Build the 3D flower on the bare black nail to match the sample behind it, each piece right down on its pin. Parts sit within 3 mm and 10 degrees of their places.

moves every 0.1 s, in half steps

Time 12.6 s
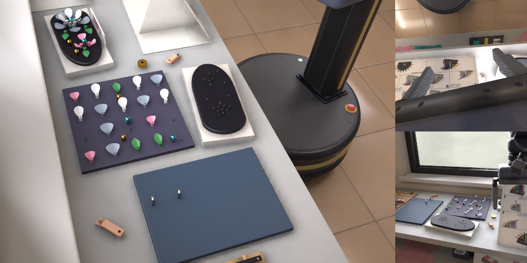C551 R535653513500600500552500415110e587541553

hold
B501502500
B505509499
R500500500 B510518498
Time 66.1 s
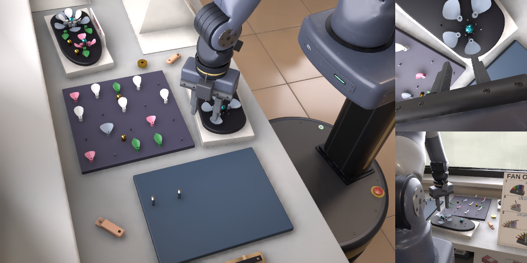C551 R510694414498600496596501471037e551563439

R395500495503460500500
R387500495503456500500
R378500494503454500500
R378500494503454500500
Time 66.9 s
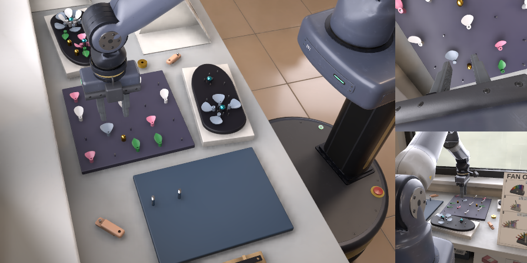C551 R463694412500600499595500531037e529590439

R463506497501486502500
R484512500
R497512500498498501500
R500508500
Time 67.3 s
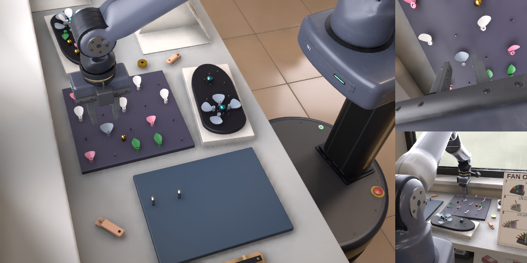C551 R458696411500600500593500537037e526596439

hold
hold
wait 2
R501500502500502500500
R501506502501504502500
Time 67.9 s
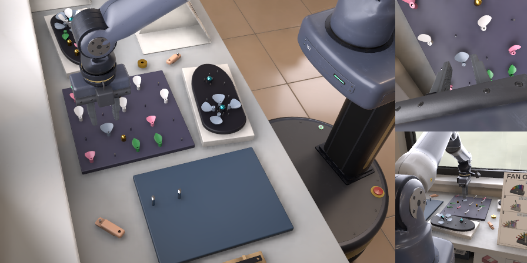C551 R458697411500600500593500536037e526596439

R501514502501506502500
R504522502
R504526502500502500500
R501526502
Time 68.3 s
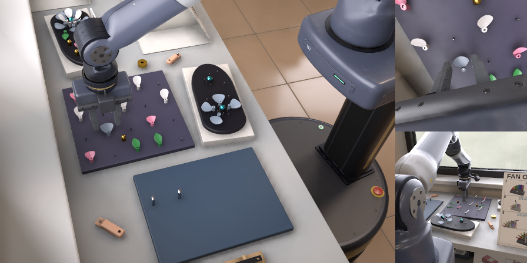C551 R458702411499600500594500534037e525599438

R500518500
R501508502500500500463
hold
hold
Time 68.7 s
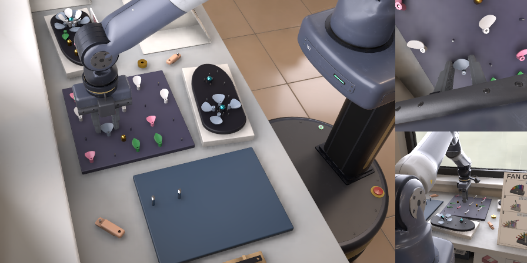C551 R458704411500600500594500534029e524601438

hold
hold
R501492502
R501484502
R501466502500502500500
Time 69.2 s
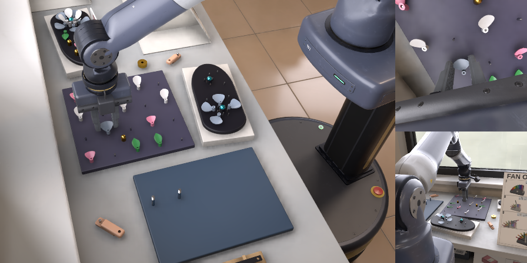C551 R458702411499600500594500534028e525599438

R506454500500506500500
R515454503500516500500
R530464504499530498500
R551480504499554498500
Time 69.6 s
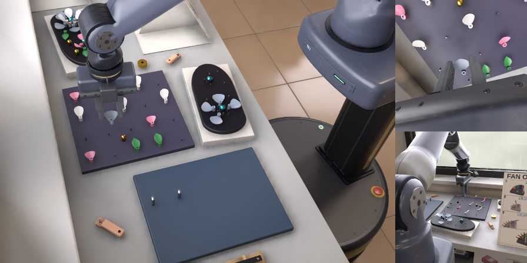C551 R463693412500600500599500517028e528592439

R572490507500578500500
R592496508500594500500
R601498510499604498500
R607498511500612497500
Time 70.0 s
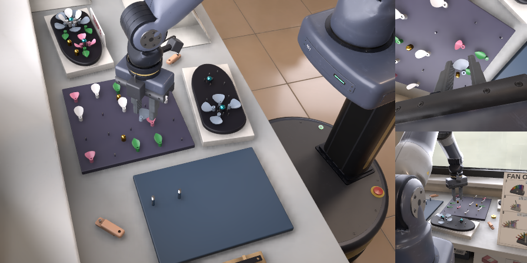C551 R483693413500600500584500446028e537578440

R606498509500610497500
R606498509502610499500
R611496510502612499500
R607496511502610499500
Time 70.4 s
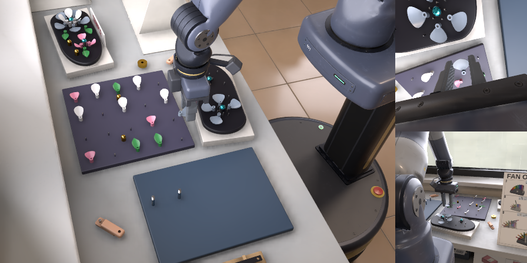C551 R506693415500600500517500401028e547567439

R604498510500610500500
R596498510499602498500
R583498507499590498500
R563498506502570499500
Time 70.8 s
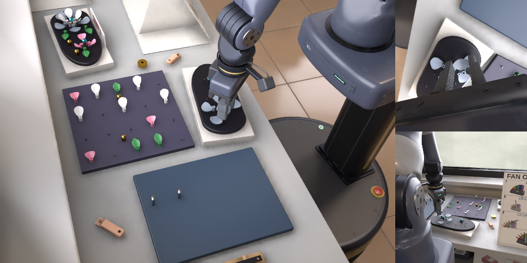C551 R526693417501600500448500415028e556560439

R544500505502548499500
R522502504500526500500
R510502502500512500500
R501502502
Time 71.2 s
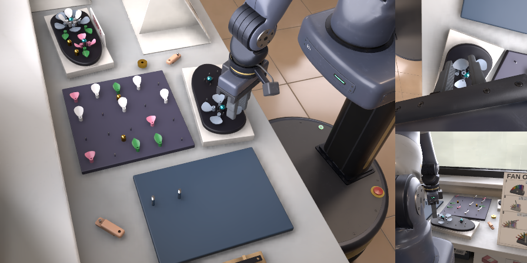C551 R530693417501600500433501425028e558559438

hold
hold
hold
R500502500496500498500
R500504500495500497500
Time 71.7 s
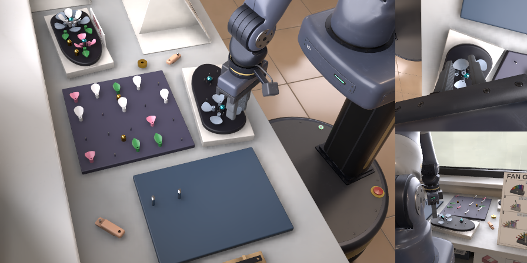C551 R530694417501600499433500425028e558559438

R501508502495498494500
R501512502495498494500
R501512502
R501510502499500498500
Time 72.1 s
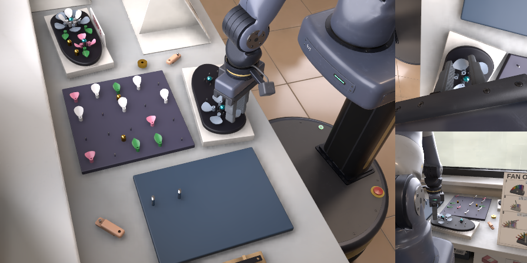C551 R530696417505600496434500425028e555561438

R501508502
R501508502
R501506502
hold
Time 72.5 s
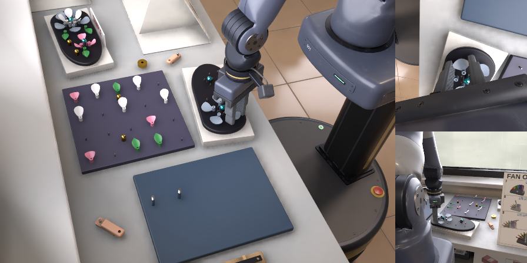C551 R530698417505600496434500425028e554562438

R501500502
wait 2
R501502502497500500500
R501504502
R501504502
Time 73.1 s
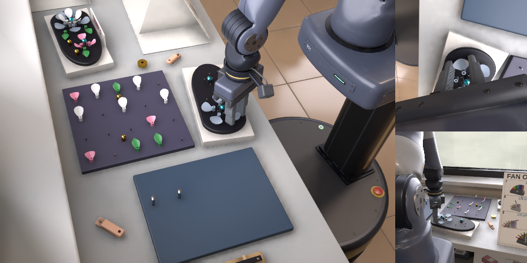C551 R530699417505600495434500425028e553562438

R501504502
hold
R501500502497498500510
R501500502497498500506
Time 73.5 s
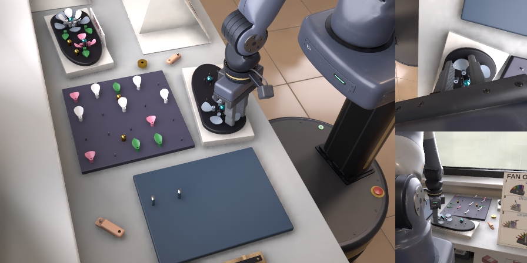C551 R530699417505600494435499424028e553563438

R500500500500500500500
hold
hold
R500494503
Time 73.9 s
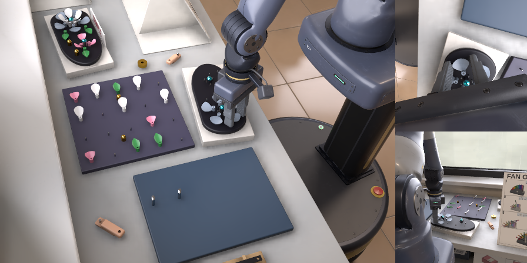C551 R530699417506600494435499424034e553563438

R500490503
R501480502
R497474503500502500500
R481476511500508500500
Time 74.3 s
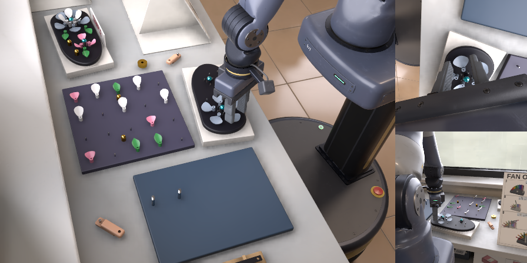C551 R530696417505600494434499425034e555560439

R457486521503516500495
R428494536504526502500
R401498548505534503500
R391500554505540503500
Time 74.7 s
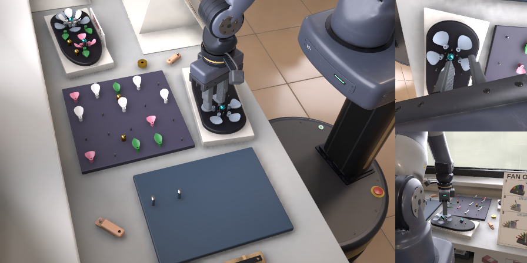C551 R518694423504600496424500435029e550562445

R391500554505540503500
R398500551507538505500
R412502545505534506500
R447510527503520503500
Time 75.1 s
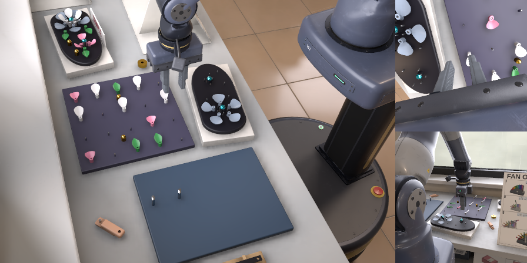C551 R495694434501600499408500460029e541568451

R475516514501508502500
R493514504
R500508500
hold
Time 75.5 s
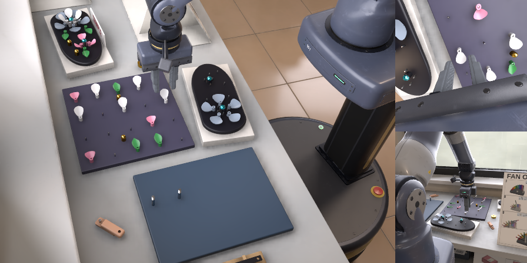C551 R489697437500600500406500466029e538571451

hold
R501500502
hold
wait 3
R501502502
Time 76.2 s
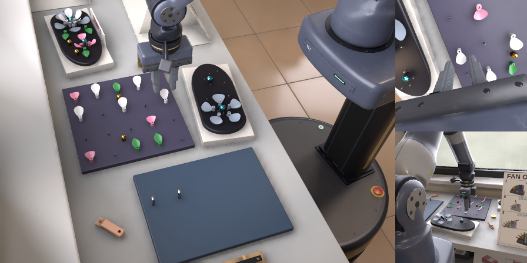C551 R489697437500600500406500466029e538572451

R501508502
R500514500
R500518500
R503516500
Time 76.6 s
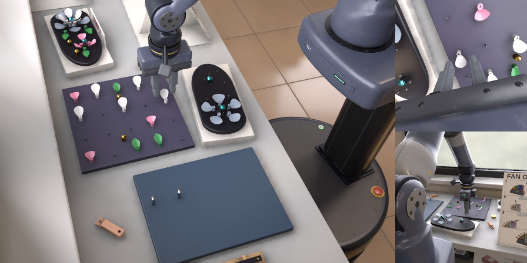C551 R489701437500600500406500466029e536574451

R501510502
R501506502500502500471
hold
hold
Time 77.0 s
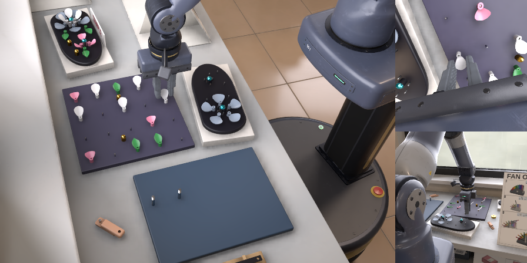C551 R489702437500600500406500467020e535575451

hold
hold
R503492500
R503482500
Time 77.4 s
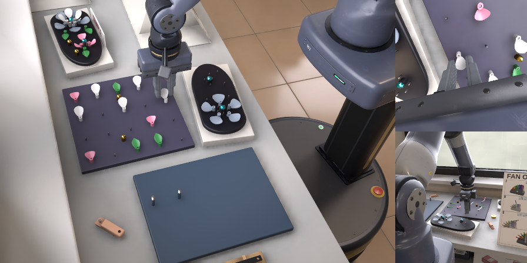C551 R489701437500600500406500467019e536574451

R506466500500498500500
R511452498500494500500
R536452490501482502500
R564462482501470502500
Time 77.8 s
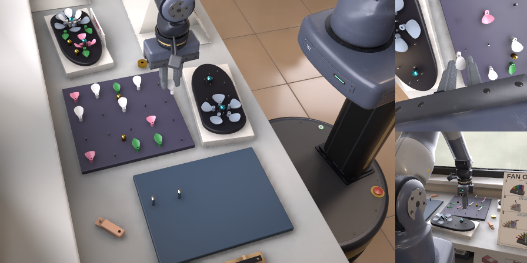C551 R494692435499600501409499458019e541568451

R583476473501460502500
R590492473503456500500
R588498474504456502500
R578498477503460500500
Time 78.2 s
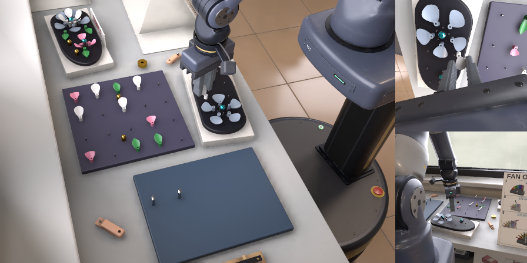C551 R513690429497600503427500431019e552560447

R552500487502474499500
R524502495500488500500
R509502498
hold
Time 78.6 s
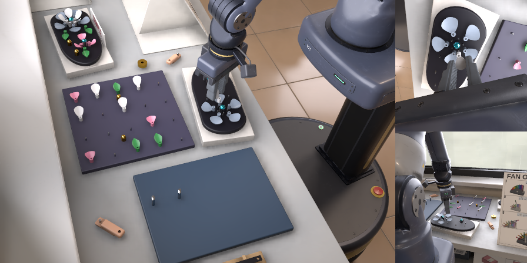C551 R518691428497600503434500425019e555558445

R501500502
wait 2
R501502502500502500500
R501504502500504500500
R501510502498504501500
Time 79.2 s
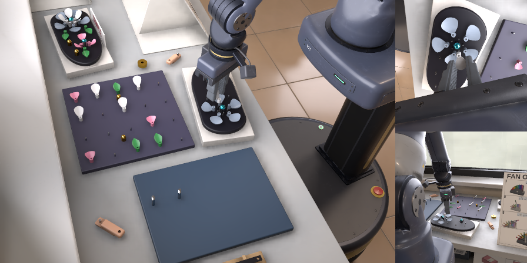C551 R518691428497600503432500426019e555558445

R500514503498504501500
R500514503
R500512500
R500508500
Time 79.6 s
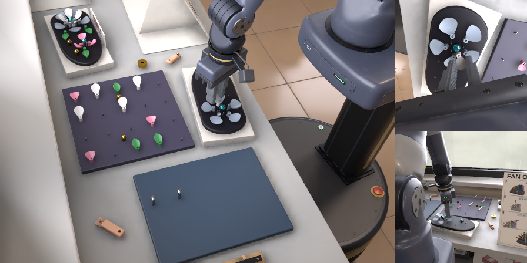C551 R518694428497600502431499427019e553560444

R501506502
R501504502
R501502502
hold
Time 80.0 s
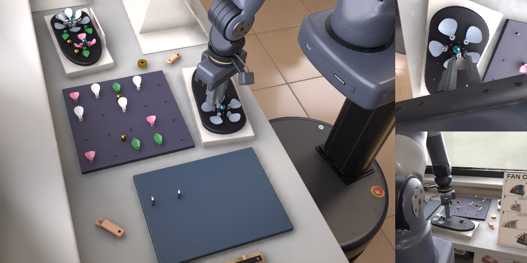C551 R518696428496600502431499427019e552561443

hold
R501502502
R501504502
R501504502
R501504502
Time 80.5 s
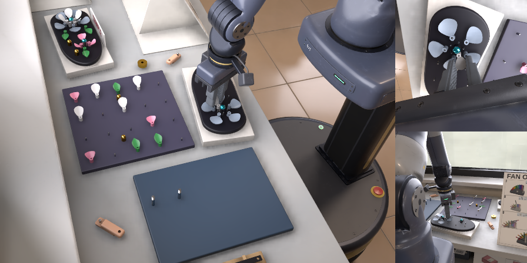C551 R518696428496600502431499427019e551562443

hold
R500502500499500498510
R500502500499500498506
hold
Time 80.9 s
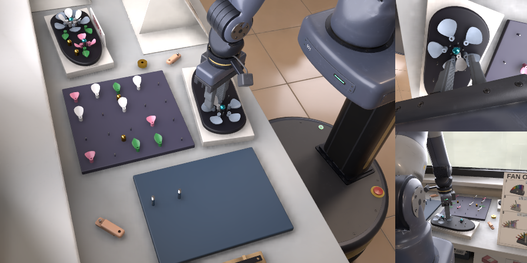C551 R518697428497600502431499427029e551562443

hold
R501498502
R501494502
R501490502
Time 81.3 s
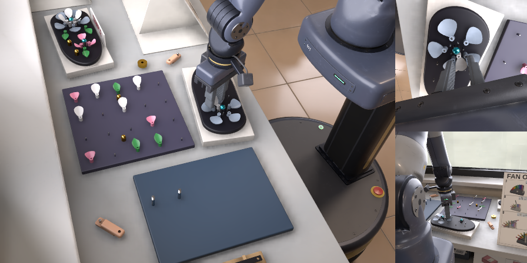C551 R518697428497600502431499427025e551562443

R500484503
R497478503
R482480500500506500500
R462488501500512500503
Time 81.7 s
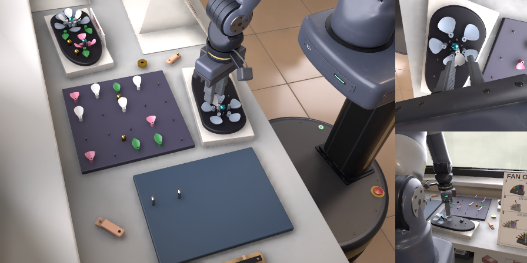C551 R517693428497600502430499429025e553560445

R428496502498518501500
R402500503497524500500
R384500503499530498500
R379500504499532498500
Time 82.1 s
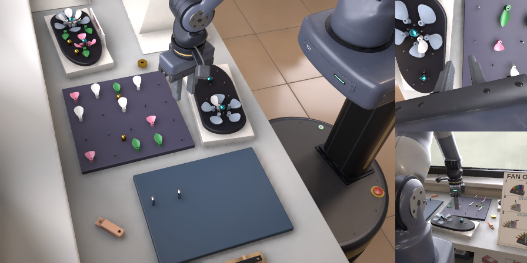C551 R497692428498600501419499442028e544566446

R381500503499532498500
R385500502497530500500
R399500503498526501500
R423504503500520500500
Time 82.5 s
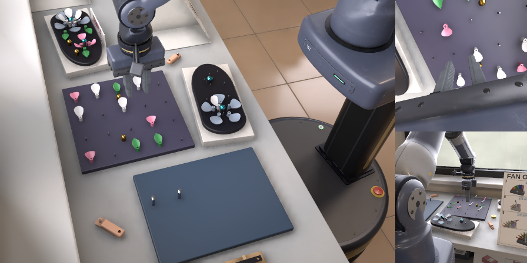C551 R472692428500600500408500461028e533579448

R453512501500512500500
R480520501498506501500
R496518501
R500512500
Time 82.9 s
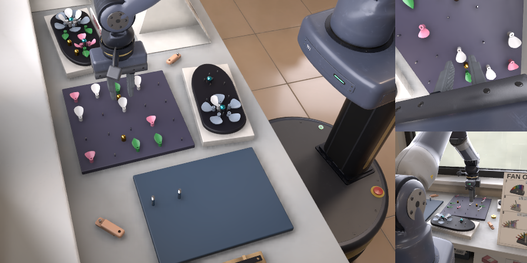C551 R465696429500600500405500467028e529585448

R502504499
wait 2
R501498502
hold
R501500502
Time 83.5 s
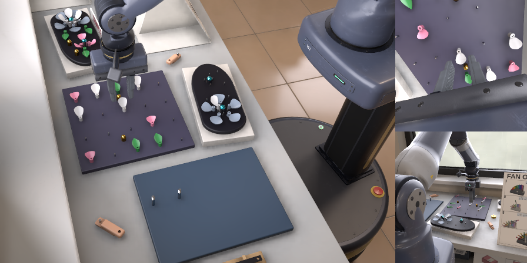C551 R465697428500600500406500467028e528586448

R501504502
R501510502
R501514502
R501516502
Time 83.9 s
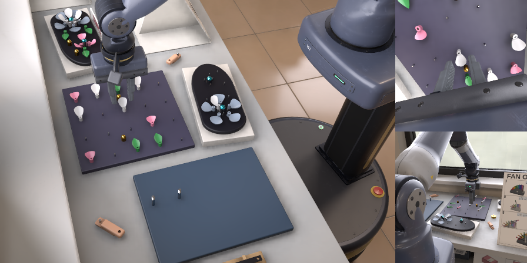C551 R465699428500600500406500467028e528587448

R501516502
R501510502
R503504500500498500472
hold
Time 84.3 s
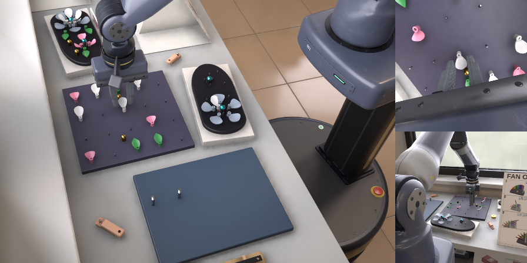C551 R466701428500600500406500467020e527588447

hold
hold
R501498502
R501494502
R500484500
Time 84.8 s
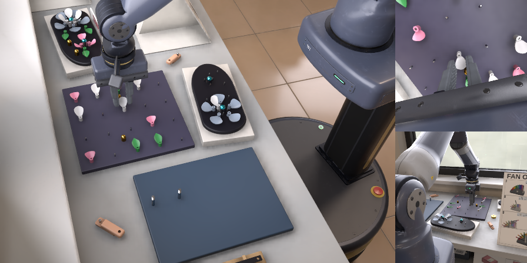C551 R466701428500600500406500466019e527588447

R500464500
R503448500500496500500
R510448499500486500500
R519458497500472500500
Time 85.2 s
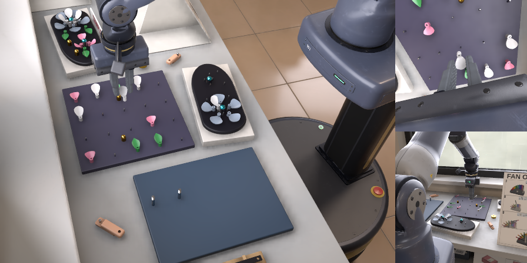C551 R467691428500600500409499460019e530582448

R533474495500448500500
R547488494500426500500
R562496489500408500500
R572496488497396500500
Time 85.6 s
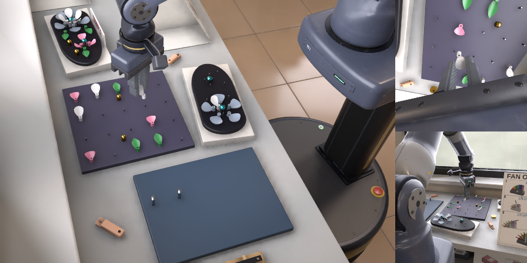C551 R476689426499600500438499421019e536575447

R579498487497390500500
R579498487498390501500
R579498487498390501500
R580498486498390501500
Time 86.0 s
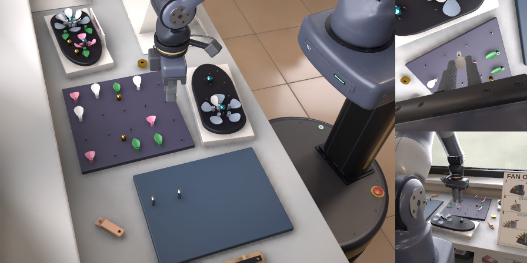C551 R495689423500600498528498404019e544567446

R580498486498388501500
R580498486498390501500
R579498487498390501500
R575498488498392504500
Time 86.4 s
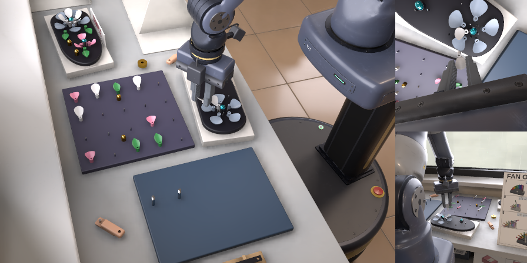C551 R512689420500600497590499456019e552561444

R567498489498398504500
R556498491498412501500
R540498494498434501500
R526500496498454501500
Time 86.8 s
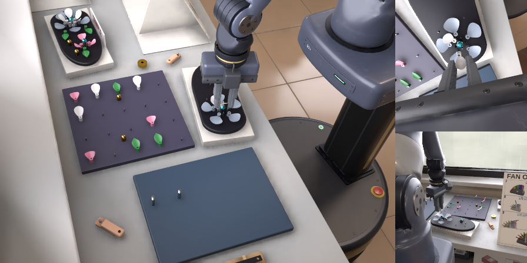C551 R523689418500600496599501513019e558557442

R514504498500474500500
R506510500
R501510502500498500500
R501506502
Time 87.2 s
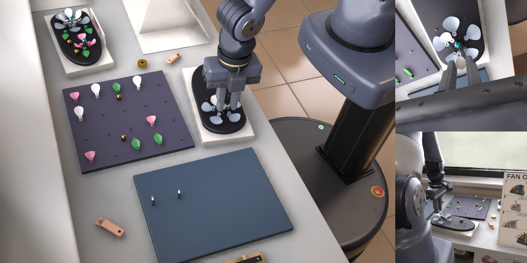C551 R524690418500600496598500521019e557558441

hold
hold
hold
R500502500
R500504500
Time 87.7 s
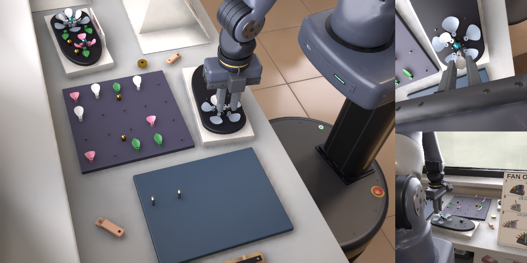C551 R524691418500600496598500521019e557558441

R500510500501498502500
R501514502
R501514502
R501510502498500501500
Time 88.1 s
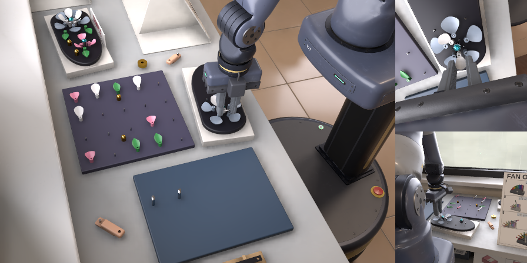C551 R524694418500600497598501522019e556560440

R501508502
R501506502
R500506500
hold
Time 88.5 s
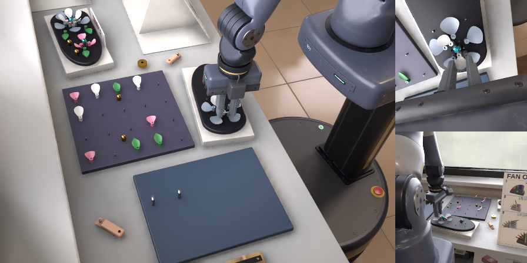C551 R524696418499600496598501522019e555561439

hold
hold
R501500502497500500500
R501502502
R501504502496500498500
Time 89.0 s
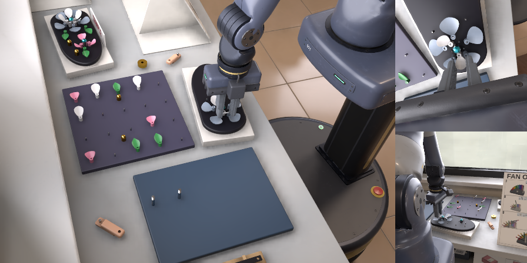C551 R524696418500600495598501522019e554561439

R500504500
R500502500497500500500
R501500502498498501510
R501500502500500500506
